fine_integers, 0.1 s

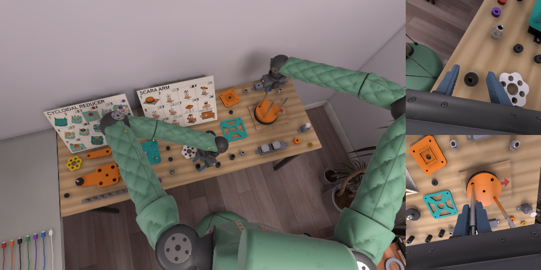R 857 -112 261, 0 0 -100, 33 -94 0, 12. L 460 235 69, -37 53 -77, 82 57 0, 52. Base. Camera 170 178 1329, 35 3 -94, 8 -100 0
85683,-11220,26067,30911,5328,-11,1164,46034,23543,6907,-11631,-22030,-4177,5164,0,0,0

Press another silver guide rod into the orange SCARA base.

85698,-11117,25919,30911,5328,-14,22,46037,23555,6902,-11636,-22034,-4170,5164,3,5,2
